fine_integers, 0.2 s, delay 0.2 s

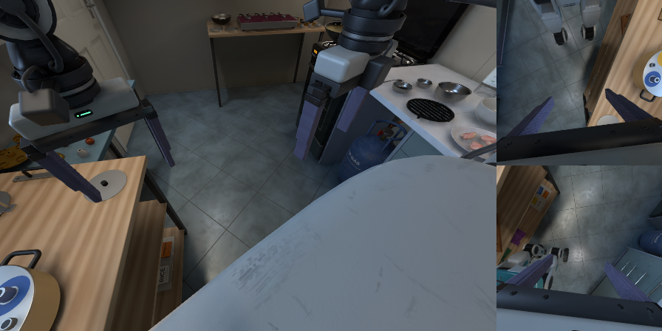R 271 -348 305, 0 0 -100, 0 -100 0, 128. L 441 -4 271, 0 0 -100, 0 100 0, 128. Base. Head -37 49. Camera 132 -47 557, 52 -39 -76, -60 -80 0
27073,-34790,30494,31412,-14,-29,12800,44059,-412,27100,14,-31415,20,12800,0,0,0,-6484,8618

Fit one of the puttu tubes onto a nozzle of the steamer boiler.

27053,-34780,30506,31415,-17,6,12800,44037,-417,27111,11,-31414,2,12800,2,0,2460,-6484,8617
